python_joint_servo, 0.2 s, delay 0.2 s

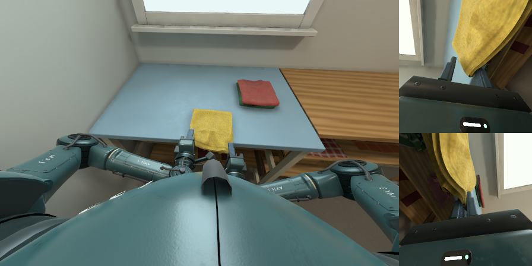R joints 49 31 -114 117 -44 -98 23, 406 -93 9, 99 2 -14, 14 -7 99, 6. L joints 51 29 -103 122 -27 -97 11, 423 68 35, 95 -1 -32, -32 -4 -95, 43. Torso joints 355. Base. Head 5 52. Camera 104 7 476, 61 5 -79, 9 -100 0
right.servo_j([0.848, 0.547, -1.984, 2.039, -0.765, -1.719, 0.397])
right.gripper.move(0.006)
left.servo_j([0.882, 0.515, -1.797, 2.137, -0.470, -1.685, 0.197])
left.gripper.move(0.043)
torso.move(0.355)
base.move(0.000, 0.000, 0.000)
head.move(0.088, 0.907)

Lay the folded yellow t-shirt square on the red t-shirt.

right.gripper.move(0.005)
left.servo_j([0.900, 0.525, -1.737, 2.153, -0.343, -1.655, 0.165])
